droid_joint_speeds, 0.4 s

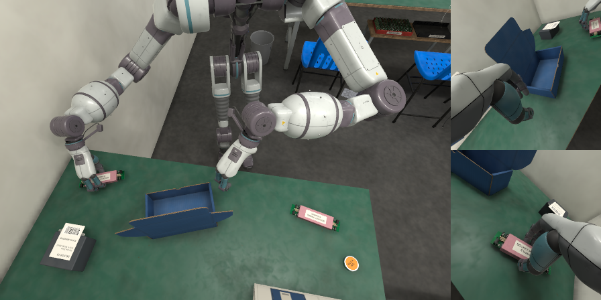R joints -5 35 42 104 59 -71 -27, 424 -676 27, 0 0 -100, 100 5 0, 44, tips 21 26 153, 30 90 154, 5 91 154. L joints 80 26 -78 118 43 -73 43, 566 -142 172, 1 1 -100, -70 71 0, 36, tips 22 -30 153, 30 -86 154, 6 -87 154. Torso joints 516. Base. Camera 897 -195 930, -50 6 -86, 15 99 -2

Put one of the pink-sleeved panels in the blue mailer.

[0.01, 0.06, 0.09, 0.10, 0.03, -0.15, 0.09, 0.76, 0.000, 0.000, 0.000, 0.000, 0.000, 0.000, 0.000, 0.000, 0.000, 0.00, 0.00, 0.00, -0.01, 0.00, 0.00, 0.00, 0.69, 0.000, 0.000, 0.000, 0.000, 0.000, 0.000, 0.000, 0.000, 0.000, 0.001, 0.000, 0.000, 0.000]
